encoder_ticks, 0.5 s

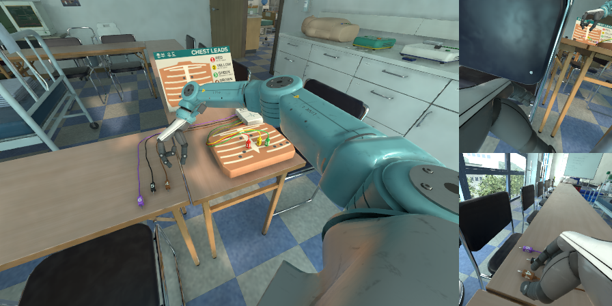R joints 106 42 -102 56 -34 77 133, 592 -233 801, -47 27 -84, 49 87 1, 13, tips 15 27 124, 15 67 125, 6 43 74. L joints -34 41 -29 114 23 13 46, 208 114 569, 6 -82 -56, -100 -7 -1, 96, tips 15 12 123, 21 -106 124, 4 -106 125. Torso joints 130. Base. Head -48 42. Camera 209 -62 1186, 50 -55 -67, -74 -67 0
3254,2524,884,2688,1662,2919,3558,13,15,27,124,15,67,125,6,43,74,1665,2519,1723,3346,2311,2195,2571,96,15,12,123,21,-106,124,4,-106,125,130,0,0,2048,1502,2526

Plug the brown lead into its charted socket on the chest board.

3216,2468,888,2622,1668,2910,3542,12,15,27,124,14,66,125,6,43,74,1665,2519,1722,3346,2311,2196,2571,96,15,12,123,21,-106,124,4,-106,125,130,0,0,2048,1503,2527
